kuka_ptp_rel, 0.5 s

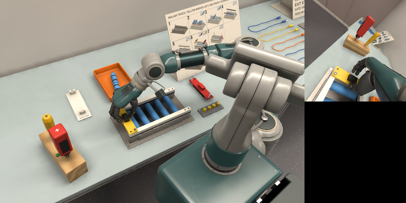R joints 87 51 -94 116 96 -48 -17, 453 -29 87, 0 2 -100, 21 98 2, 29, tips 15 25 125, 24 69 126, 6 69 125, -10 41 63, -21 39 58. Torso joints 683. Base. Camera -61 294 865, 50 -43 -75, -61 -79 6

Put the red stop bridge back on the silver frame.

PTP_REL {A1 -0.22, A2 12.28, A3 3.83, A4 -0.19, A5 10.85, A6 -6.76, A7 -15.72}
GRIP(36.4)
SET_ring({ring_x 0.1, ring_y 0.3, ring_z 0.4})
SET_little({little_x -0.5, little_y 0.1, little_z 1.2})
SET_torso({t1 1.7})
SET_base({forward 0.0, left 0.0, turn_left 0.05})
